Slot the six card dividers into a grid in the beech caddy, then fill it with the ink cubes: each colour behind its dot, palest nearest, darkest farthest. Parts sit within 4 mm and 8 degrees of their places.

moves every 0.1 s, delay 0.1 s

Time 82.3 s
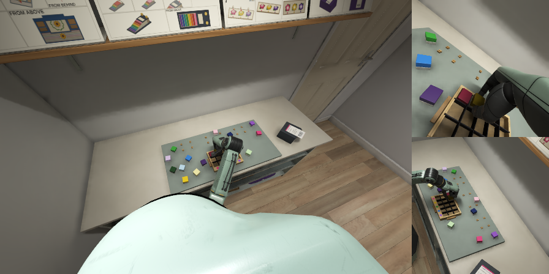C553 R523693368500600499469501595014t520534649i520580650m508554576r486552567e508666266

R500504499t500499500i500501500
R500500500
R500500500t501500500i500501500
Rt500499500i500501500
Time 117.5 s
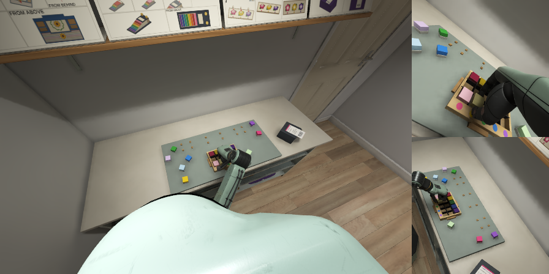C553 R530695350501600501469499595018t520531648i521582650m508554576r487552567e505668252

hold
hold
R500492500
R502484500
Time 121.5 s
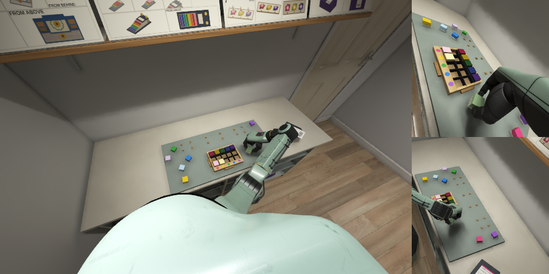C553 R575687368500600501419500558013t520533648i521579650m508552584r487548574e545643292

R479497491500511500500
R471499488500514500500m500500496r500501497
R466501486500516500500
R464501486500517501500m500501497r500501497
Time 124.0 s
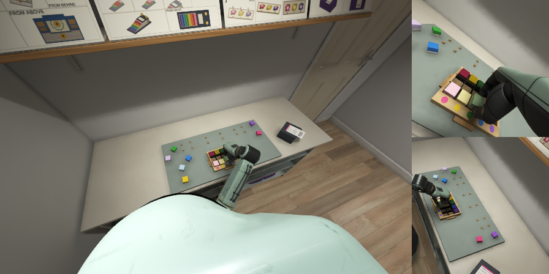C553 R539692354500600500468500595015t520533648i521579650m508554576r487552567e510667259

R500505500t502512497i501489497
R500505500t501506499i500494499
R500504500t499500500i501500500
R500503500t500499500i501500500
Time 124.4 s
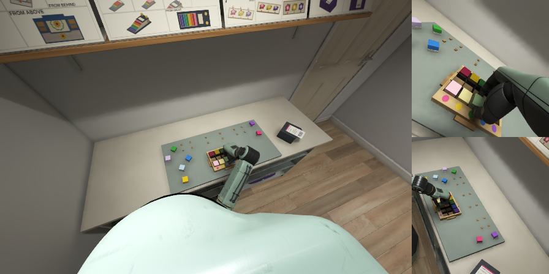C553 R539694354500600500468500595015t520533648i520579650m508554576r487552567e510667259

Rt500499500i500501500
Rt500499500
Rt500499500i499501500
Rt500496500i500503500
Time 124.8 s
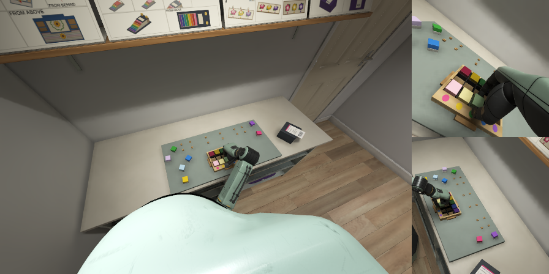C553 R539694354500600500468500595018t520531648i521581650m508554576r487552567e510667259

hold
R499495500
R498487499500501500500t500499500m500500501r500499501
R491484498500502500500i499501500m500499506r500498506
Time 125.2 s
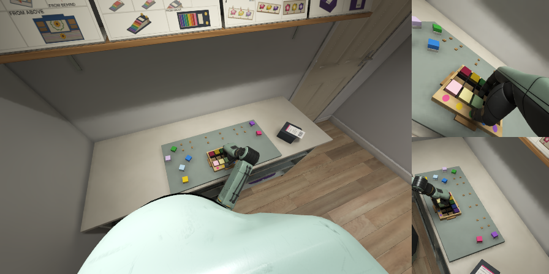C553 R538694354500600500468500595023t519528648i521584650m508554576r487552567e510667259

R481486497500504500500m500498509r500496508
R468491495500507500500t500498500i499503500m500498509r500497508
R458497492500509500500m500499507r500499506
R452500491500510500500r500500504
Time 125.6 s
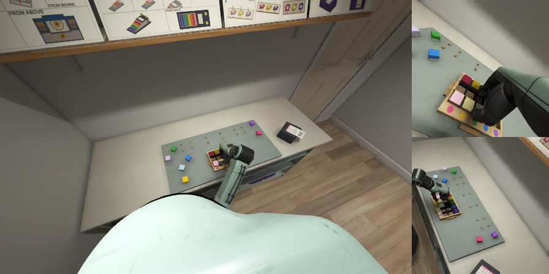C553 R530688352500600500475500597023t519527648i520585650m508552584r487548575e506668256

R450500491500510500500m499500503r500500503
R452500491500510500500r500500502
R454501491500510500500m500501501
R455501492500509501500m500501501
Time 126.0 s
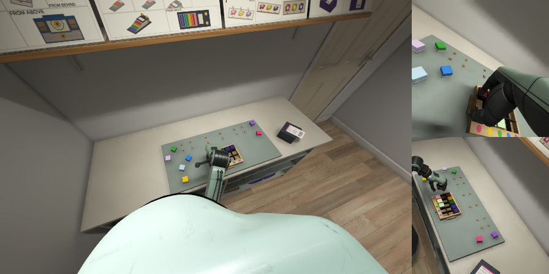C553 R509688348501600500490500600025t519526648i519587650m508552589r487548579e499669244

R457500492500509501500
R458500493500509500500
R458500493500508500500
R459500493500508501500
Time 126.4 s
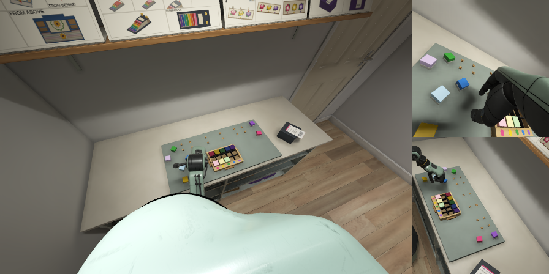C553 R489688345502600500505500600025t519526648i520588650m508552589r487548580e499669238

R461501493500508501500
R464502493500508501500
R474505495500506501500
R486510498
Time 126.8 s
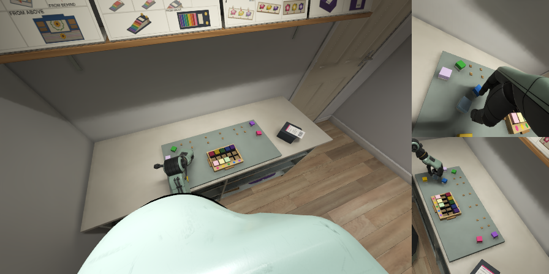C553 R472688342501600500518499598025t519526648i520588650m508553589r487548580e500669239

R495509499
hold
R500500500
hold
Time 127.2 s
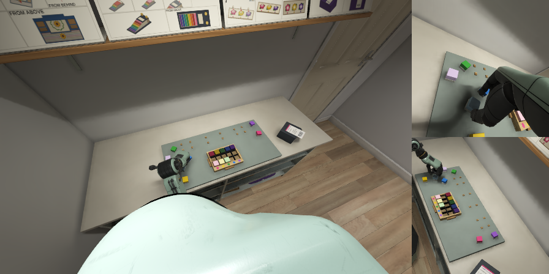C553 R468691341501600500520499598025t519526648i520588650m508552589r487548580e500669239

hold
R500504500
R501508500
R501510500
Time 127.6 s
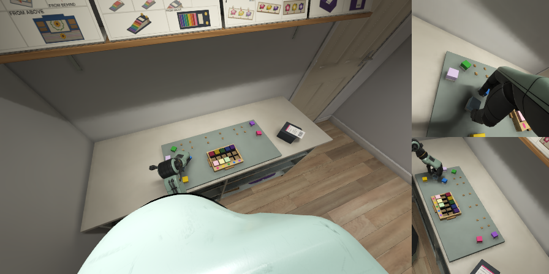C553 R468692341501600500520500598025t519526648i520588650m508552589r487548580e500669239

R500509500i500499500
R500508500t500503500i500495500
R500507500t500504500
R500504500i500495500
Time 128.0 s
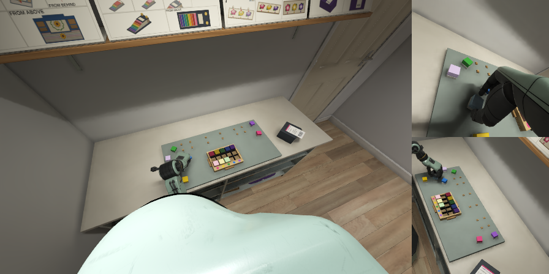C553 R468696341501600500520500598023t519527648i520585650m508553589r487548580e501669238

Rt500503500i501494500
Rt500503500i501494500
Ri501494500
R500497500t500499500i500499499
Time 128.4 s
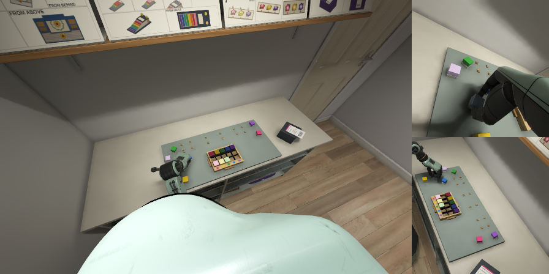C553 R468697341501600500520500598017t520530648i521579650m508553589r487548580e501669237

R500494500t500504499i500495498m500500499r500500499
R500488500t501509498i501491497m500500496r500500496
R500482500499500500500t501513497i501488497
R504477501m500500496r500500496
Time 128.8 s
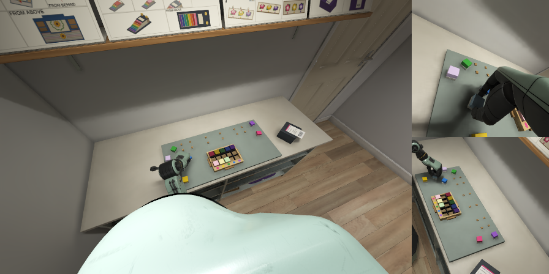C553 R468693341501600500520500598016t520531648i521577649m508553587r487548577e501669238

R510475502500498500500m500500496r500500497
R522481505500496500500m500500496r500500497
R534492507500493500500m500500496r500500497
R541498508500492500500m500500496r500501497
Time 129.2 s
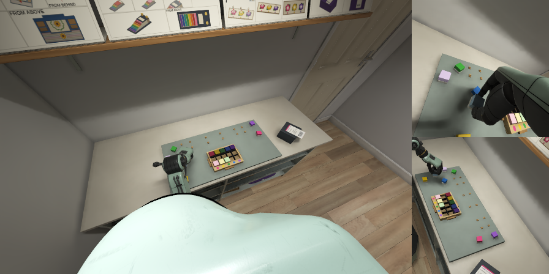C553 R475684343500600500515500599015t520531648i521577649m508553582r487548573e499669241

R543500508500492499500
R543500509500492499500m500500497r500501497
R543500509500492500500m500500497r500501497
R544500509500492500500
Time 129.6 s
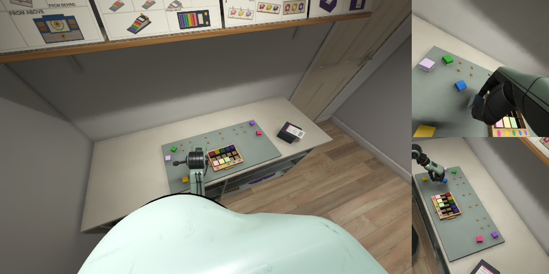C553 R494684346500600500502500600015t520531648i521577649m508553578r487550570e499669241

R546501509501491499500m500501498r500502498
R548501510501491499500
R550500510500491499500
R551500510500490499500
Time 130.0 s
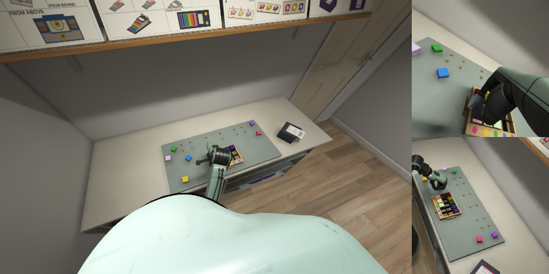C553 R515684351500600500488500599016t520531648i521577649m508554576r487552567e501669248

R551500510500490499500
R550500510500491499500
R545501509500492499500
R538502507500492500500
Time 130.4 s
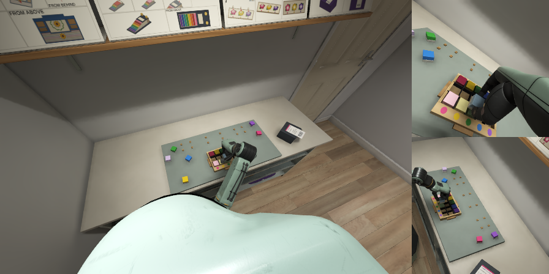C553 R538685355501600501473500596016t519531648i521577649m508554576r487552567e509667260

R524506505500495500500
R511510503
R503508500500500499500
hold
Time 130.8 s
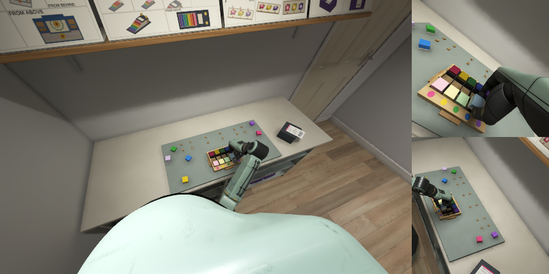C553 R547688357500600500467500594016t519531648i521577649m508554576r487552567e516665265

hold
hold
hold
R500502501499501500500
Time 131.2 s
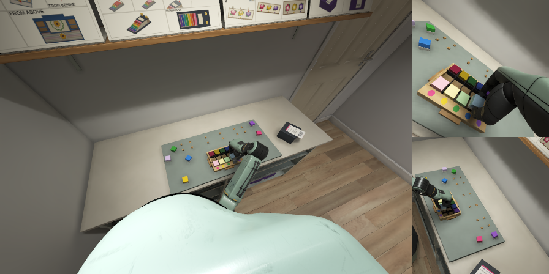C553 R547688357501600501467500594016t519531648i521577649m508554576r487552567e516665265

R500504502
R500504502
R500504501
R500505500
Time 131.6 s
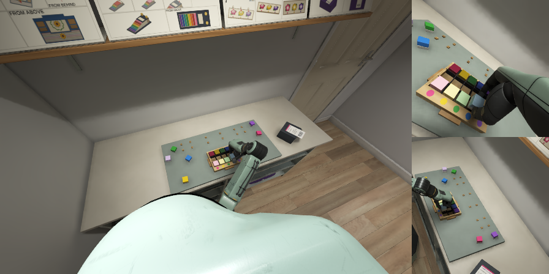C553 R547690357501600500468500595016t519531648i521577649m508554576r487552567e516665265

R499505500
R500505500
R500505500
R500505499
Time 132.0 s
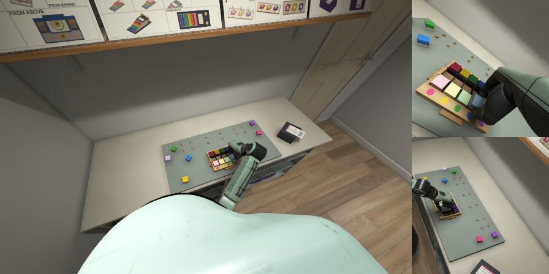C553 R547692357501600500468500595016t519531648i521577649m508554576r487552567e515665265

R500505499t501509498i501492498
R500505500t500504499i500497499
R500504500t500499500i500501500
R500503500
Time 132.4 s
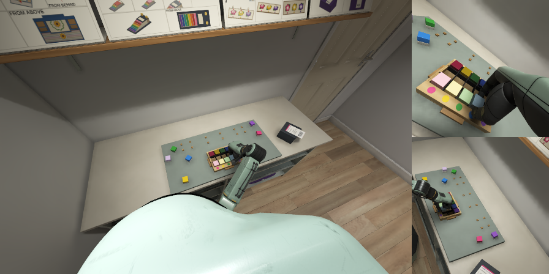C553 R547694357501600500468500595016t519531648i520578650m508554576r487552567e515665264

Rt500499500
Rt500499500i500501500
Rt500497500i500502500
Rt500496500i499503500
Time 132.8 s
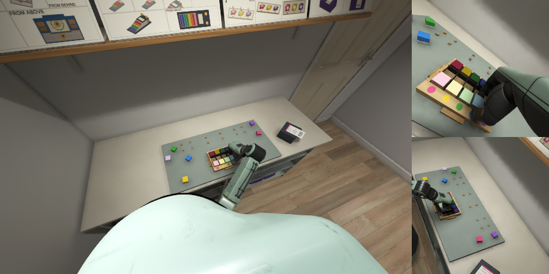C553 R547695357501600500468500595018t519530648i520580650m508554576r487552567e515665264

R500499500t500495500
R499491500i500501500
R496483500i500502500m500499503r500499502
R486483500500501500500t500501501i500502500m500499507r500499506
